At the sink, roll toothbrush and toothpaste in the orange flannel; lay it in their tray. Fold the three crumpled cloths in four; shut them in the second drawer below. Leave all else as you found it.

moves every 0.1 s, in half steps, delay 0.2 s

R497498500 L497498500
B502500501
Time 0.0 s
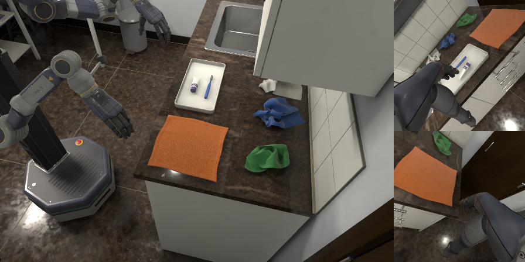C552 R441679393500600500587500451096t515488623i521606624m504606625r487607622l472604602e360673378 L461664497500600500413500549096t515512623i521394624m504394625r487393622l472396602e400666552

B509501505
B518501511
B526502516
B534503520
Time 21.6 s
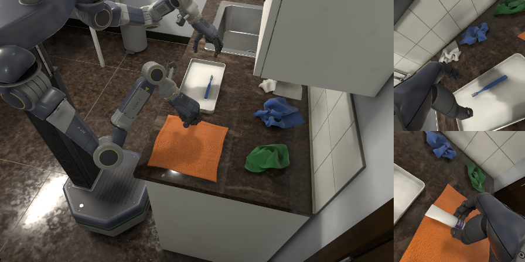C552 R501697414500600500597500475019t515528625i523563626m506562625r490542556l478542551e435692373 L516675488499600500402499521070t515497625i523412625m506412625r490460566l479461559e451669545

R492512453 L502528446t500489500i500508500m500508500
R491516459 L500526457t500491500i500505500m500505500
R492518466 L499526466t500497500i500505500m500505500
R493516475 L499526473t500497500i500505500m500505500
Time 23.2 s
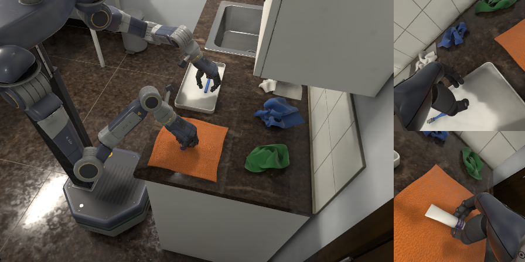C552 R499709398500600500597500475019t515528625i524562626m507563625r490542556l478542551e420700367 L518701464499600500402499521033t515477624i523429625m506429625r490460566l479461559e455681531

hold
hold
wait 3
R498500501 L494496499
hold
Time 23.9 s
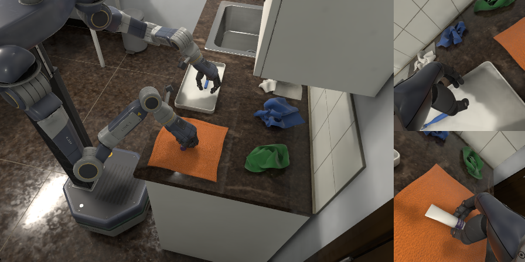C552 R498709398500600500597500475019t515528625i524562626m507563625r490542556l478542551e419701367 L519702464500600500402500521032t515476624i523429625m506430625r490460566l479461559e454682531

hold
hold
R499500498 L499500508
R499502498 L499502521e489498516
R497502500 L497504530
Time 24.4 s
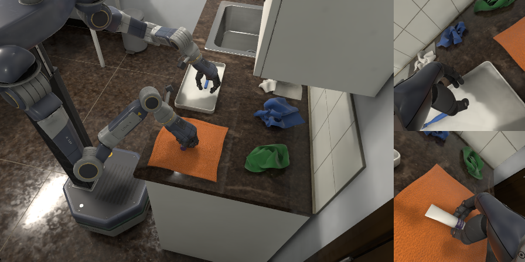C552 R499709398500600500597500475019t515528625i524562626m507563625r490542556l478542551e419701367 L518702464500600500402500521032t515476624i523429625m506430625r490460566l479461559e454682531

R497502500 L498504534
L498506537
Rt503511497i498492497m499497499 L499506538
Rt501504499i499497499m500499499 L500506536
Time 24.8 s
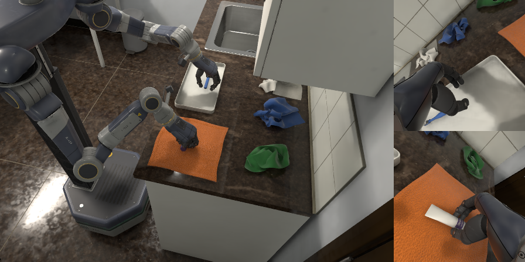C552 R499710398500600500597500475019t515528625i524562626m507563625r490542556l478542551e419701367 L518703469500600500402500521032t515476624i523429625m506430625r490460566l479461559e450682535

Rt500499500i500501500m500501500 L499508531
Rt500498500i500502500m500502500 L499508521
Rt500499500i500501500m500501500 L498508514m500501500
Rt500499500i500501500m500502500 L499510508i500501500
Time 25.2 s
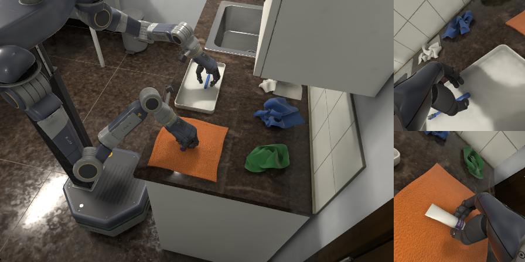C552 R499710398500600500597500475022t515527625i524563626m506563625r490542556l478542551e419701367 L519705478500600500402500521032t515476624i523429625m506430625r490460566l479461559e445684538

Rt500497500i500504500m500504500 L497510502i500499500
Rt500492499i500509500m500508500r500498503l500500503 L497510500i500501500e497500502
Rt500498500i500504500m500503500r500498506l501498505 L497512500i501500500
Rt500496500i500507500m500507500r500500505l500499503 L498512501i500501500
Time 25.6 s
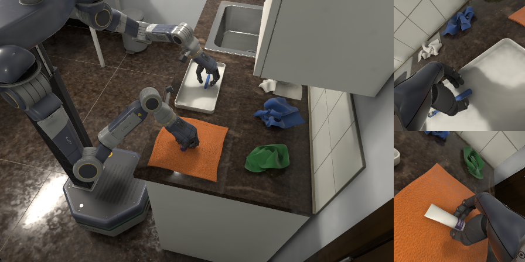C552 R499710398500600500597500475026t515524625i524566626m506566625r490542556l478542551e419701367 L519707480499600500402499521031t515476624i523429625m506430625r490460566l479461559e442685538

Rr500500503l501498504 L498510501i500499500
Rr500500502l500499504 L499508498t500499500i500501500
Rr500500502l501498503 L499506498
Ri499500500r500500502l500500502
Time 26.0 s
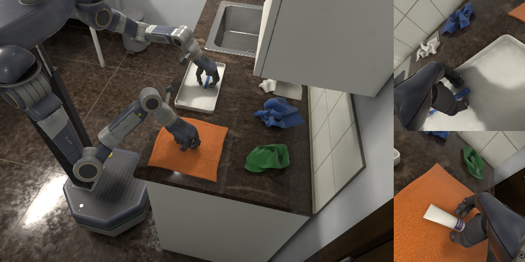C552 R499710398500600500597500475040t515519625i524574626m506574625r490541562l478540556e419701367 L519710480499600500402500521031t515476624i523430625m506431625r490460566l479461559e441686538

Rr500500502l500500501 L497500500
Rr500500502
hold
Lt500496500i500503500m500504500
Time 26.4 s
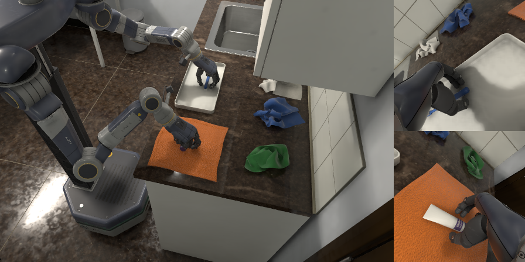C552 R499710398500600500597500475042t515518625i524576626m506575625r490541564l479539559e419701367 L519711480500600500402500521030t515476624i524431625m506431625r490460566l479461559e441687538

Lt500495500i500504500m500505500
Li500504500m500505500
Lt500495500i500504500m500505500
Lt500495500i500504500m500505500
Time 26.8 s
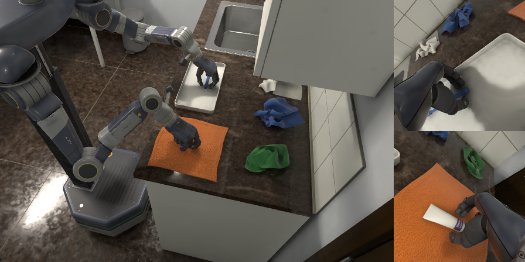C552 R499710398500600500597500475042t515518625i523576626m506575625r490541565l478539559e419701367 L519710480499600500402500521025t515474624i524433625m506434625r490460566l479461559e441686538

Lt500495500i500504500m500505500
Lt500495500i500505500m500505500
Lt500495500i500505500m500505500
Lt500499500i500505500m500501500
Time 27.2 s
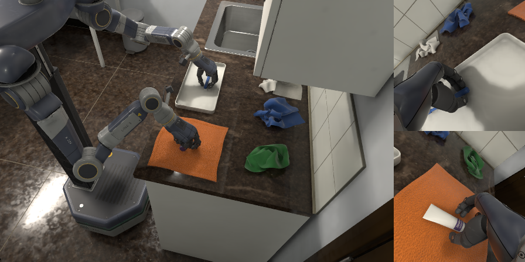C552 R499710398500600500597500475042t515518625i523576626m506575625r490541565l478539559e419701367 L519710480499600500402499521015t515469625i524438625m506440625r490460566l479461559e441686538

Li500505500
Lt500493498i499502499m500503498
Lt501486496i499504498m499507497r500500498l500500498
Lt501479493i498506497m499509496r500500497l501500497
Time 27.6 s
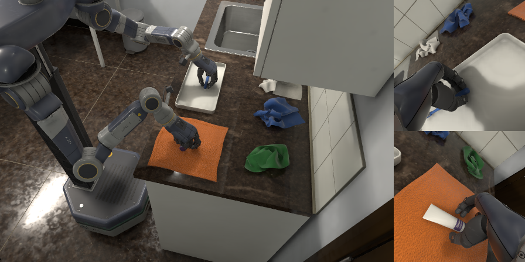C552 R499710398500600500597500475042t515518625i523576626m506575625r490541565l478539559e419701367 L519710480499600500402499521012t515469625i524442626m506442626r490460566l479461559e441686538

Li499507497m499509496
Li499508497r500500497l501499497
Lr500500497
Li498508497l500500498
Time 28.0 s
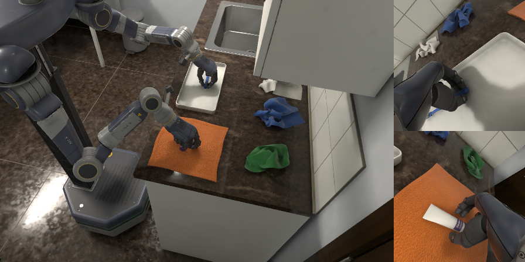C552 R499710398500600500597500475042t515518625i523576626m506575625r490541565l478539559e419701367 L519710480499600500402499521009t515466624i524442625m506443625r490460563l479461557e441686538

Lr500500497l500500498
hold
R497498500 Lr500499497l500499498
R497492500 L497498500
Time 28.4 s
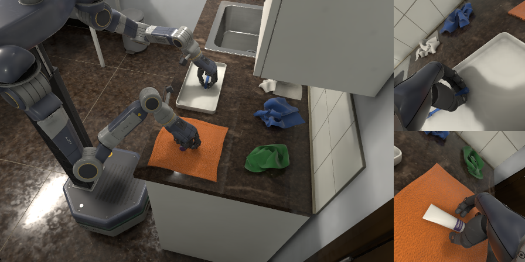C552 R499710398500600500597500475042t515518625i523576626m506575625r490541565l478539559e419701367 L519710480499600500402499521009t515466624i523442625m506443625r490460560l479460554e441686538

R497486500 L497496500
R499482498 L499490498r500499499l500499499
R499478498 L499486498
R499474498 L499484498
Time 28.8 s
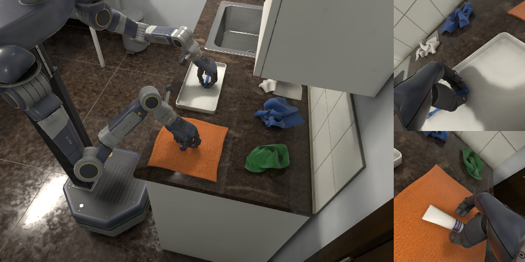C552 R499708398500600500597500475042t515518625i523576626m506575625r490541565l478539559e420700367 L519710480499600500402499521009t515466624i523442625m506443625r490459557l478459552e441686538

R496474498 L497482500r499499499
R496476498 L496478498
R498478497 L498476497
R494480492500498500500 L496474495
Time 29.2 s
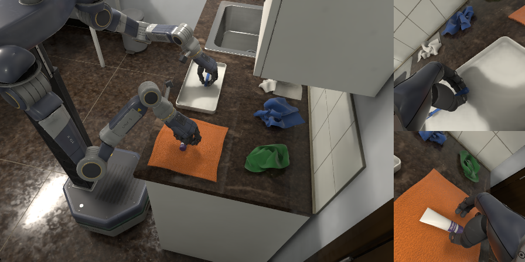C552 R499703398500600500597500475042t515518625i523576626m506575625r490541565l478539559e423698366 L519707480500600500402500521009t515466624i523442625m506443625r490458556l478458551e442685538

R489482483e499494486 L495472494
R484484469500496500500e490498480 L496476491
R478484459502494499500 L494480489
R472484451500492500500 L493486485
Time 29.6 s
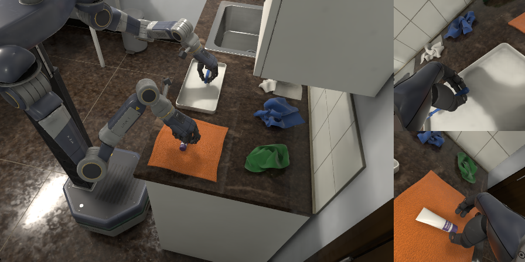C552 R497699396500600500597500476042t515518625i523576626m506575625r490541565l478539559e424697365 L518701479500600500402500521009t515466624i523442625m506443625r490458556l478458551e445683539

R468484441500490500500 L491492479
R464486437500490500500 L488494471e517494492
R463486432500490500500 L484494462e521494489
R461488429500488500500 L482494453e525496483
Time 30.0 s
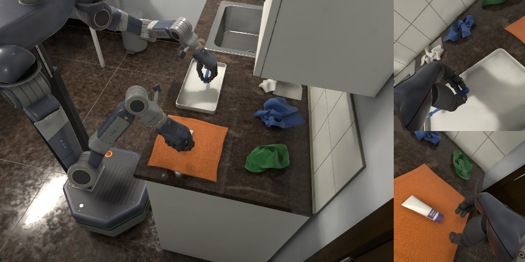C552 R491696384500600500598500482042t515518625i523576626m506575625r490541565l478539559e419698360 L517699476499600500402500521009t515466624i523442625m506443625r490458556l478458551e448682538

R461490429500488500500 L481496449
R462490431500490500500 L480496447
R463492432500492500500 L479496446
R468494439500492500500 L479496443
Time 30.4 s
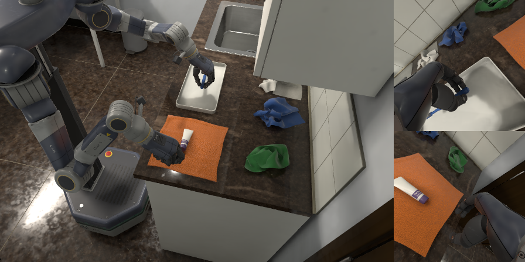C552 R483693368500600500600500491042t515518625i523576626m506575625r490541565l478539559e410701357 L514698465500600500402500521009t515466624i523442625m506443625r490458556l478458551e453681534

R470496445498492501500 L480496447
R471498449498494501500 L482498451e527492469
R472498451500496500500e479496486 L482498453e525492471
R474500452501494502500 L482500456e523496470
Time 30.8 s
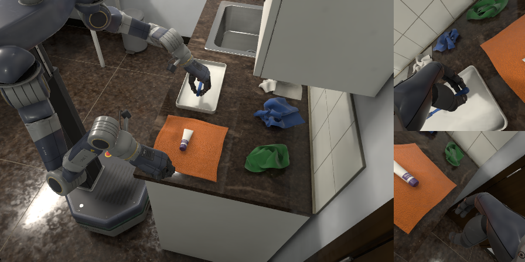C552 R477692356500600500600500497042t515518625i523576626m506575625r490541565l478539559e404701354 L510697455500600500402500521009t515466624i523442625m506443625r490458556l478458551e459680527

R474500449500494500500 L484500459e521496469
R474498449500496500500 L484500459
R474498452500496500500 L483500458
R476498455500496500500 L484500459
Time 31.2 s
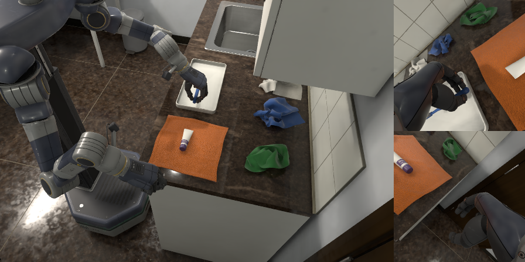C552 R471692344500600500600500501042t515518625i523576626m506575625r490541565l478539559e399701352 L506698443500600500402500521009t515466624i523442625m506443625r490458556l478458551e464679520

R477498460500496500500 L485500461
R479498463 L486500465
R481500469498498501500 L488500471
R485500477 L490500477t500482494r500499499
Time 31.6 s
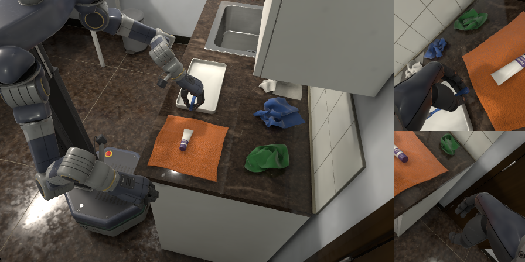C552 R466692334500600500600500504042t515518625i523576626m506575625r490541565l478539559e397700350 L503698434500600500402500521009t515466624i523442625m506443625r490458556l478458551e468679512

R491498484500498500500 L492500486
R495498494 L495500494
hold
hold
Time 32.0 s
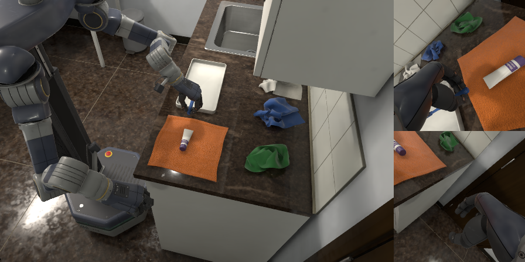C552 R464692329500600500600500505042t515518625i523576626m506575625r490541565l478539559e395699348 L501698429500600500402500521009t515466624i523442625m506442625r490457556l478458551e470678507

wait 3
R498498504 L498500504
Le502494506
hold
hold
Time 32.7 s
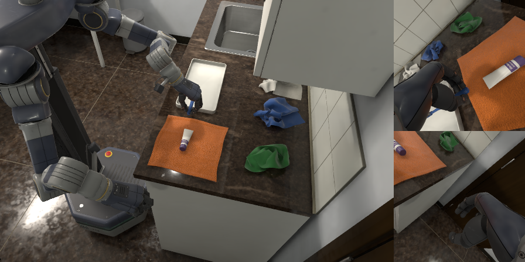C552 R464692329500600500600500506042t515518625i523576626m506575625r490541565l478539559e395699348 L501698429500600500402500521009t515466624i523442625m506442625r490457556l478458551e470678507

hold
L495498486
L489500469
L486500455500498497500
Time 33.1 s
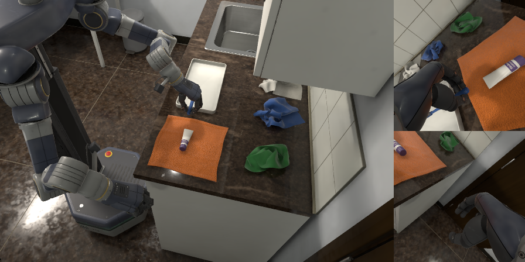C552 R464692329500600500600500506042t515518625i523576626m506575625r490541565l478539559e395699348 L501698429500600500402500521009t515466624i523442625m506442625r490457556l478458551e470678508

L483500448
L479500440
L480500435e513484437
L480502435e510482437
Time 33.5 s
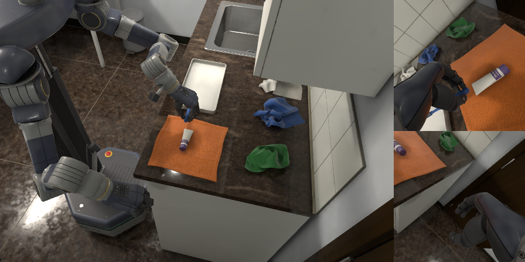C552 R464692329500600500600500506042t515518625i523576626m506575625r490541565l478539559e395699348 L498699418501600500402501520009t515466624i523442625m506442625r490457556l478458551e472677499

L479502436500498500500e504486436
L481502439e501488439
L483502445e499488446
R500498503 L485502454
